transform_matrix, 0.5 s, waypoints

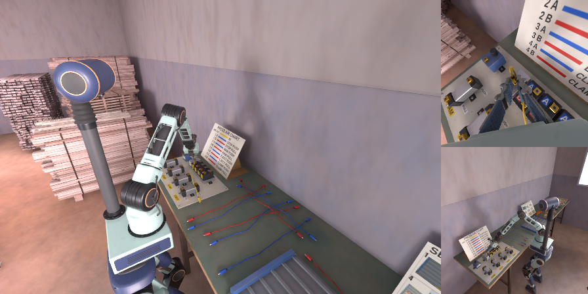R 475 557 108, 33 56 -76, 87 -50 1, 13. Base. Camera -15 -695 818, 45 78 -43, 86 -50 -2
matrix: 0.376 0.867 0.326 0.475 0.662 -0.498 0.561 0.557 0.649 0.005 -0.761 0.108; gripper: 0.013
base: 0.000 0.000 0.000

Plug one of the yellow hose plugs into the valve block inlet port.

matrix: 0.380 0.867 0.323 0.474 0.669 -0.499 0.552 0.555 0.639 0.006 -0.769 0.088; gripper: 0.000
